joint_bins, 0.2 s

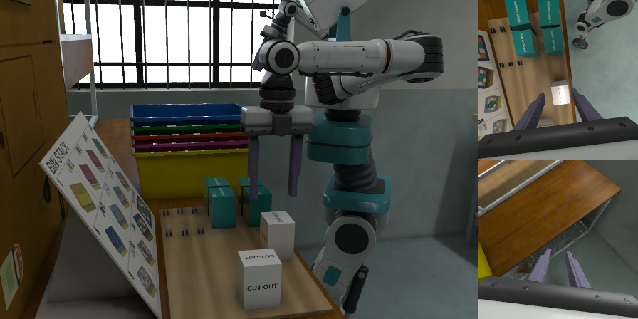R joints 145 73 -106 115 106 -94 57, 425 -327 1209, 44 9 -89, -20 -96 -20, 38. L joints 69 137 -72 103 -74 90 -90, 102 637 1037, 1 -1 -100, -85 -52 0, 68. Torso joints 388. Base. Camera -95 1447 1330, 30 -91 -27, -95 -32 2

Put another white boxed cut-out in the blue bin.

128 128 128 128 128 128 128 75 131 130 117 123 125 122 119 136 128 128 128 128
